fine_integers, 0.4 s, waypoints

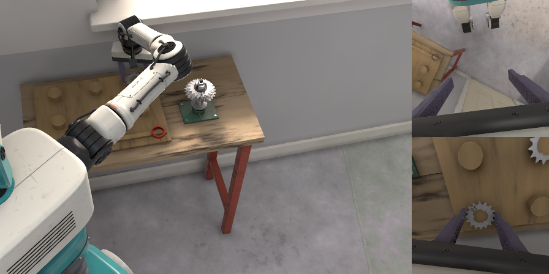R 328 -690 47, 7 -10 -99, 81 58 0, 66. L 371 -37 394, 0 0 -100, 0 100 0, 128. Camera -546 211 1403, 32 -51 -80, -79 -61 7
32795,-68971,4681,13828,26982,-838,6562,37077,-3709,39432,-13,31408,-1,12800

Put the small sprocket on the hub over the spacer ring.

30401,-68701,11137,13957,26909,-862,5359,37086,-3765,39438,11,31407,-4,12800
